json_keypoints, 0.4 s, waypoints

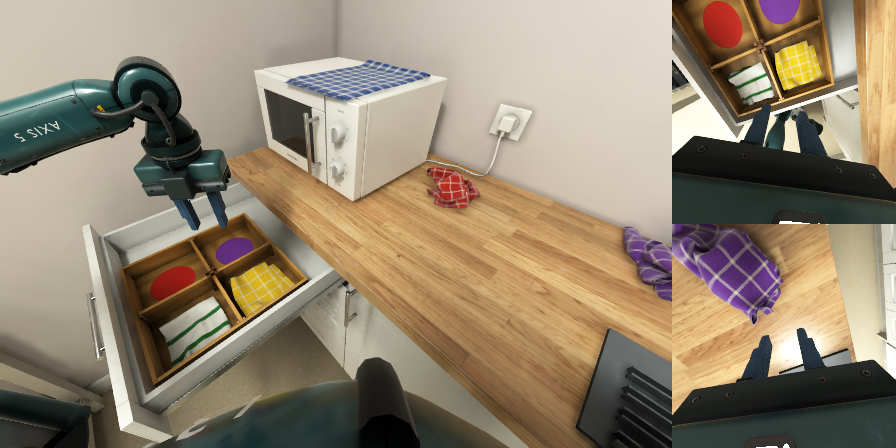R 428 -579 247, 0 1 -100, -80 -60 0, 36. L 406 280 295, 0 0 -100, 28 -96 0, 37. Base. Head 8 42. Camera 112 12 584, 73 10 -67, 14 -99 0
{"right": {"points": [428.8, -580.1, 367.0, 450.9, -562.4, 247.1, 406.0, -596.2, 247.0]}, "left": {"points": [405.7, 279.3, 414.8, 414.1, 252.7, 294.7, 398.1, 307.1, 294.9]}, "base": [0.0, 0.0, 0.000], "head": [0.141, 0.735]}

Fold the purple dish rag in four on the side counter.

{"right": {"points": [433.4, -590.4, 362.8, 456.7, -573.9, 243.0, 410.9, -606.2, 242.7]}, "left": {"points": [404.9, 280.1, 419.8, 412.6, 253.4, 299.7, 397.5, 308.1, 299.9]}, "base": [0.0, 0.2, 0.000], "head": [0.144, 0.733]}
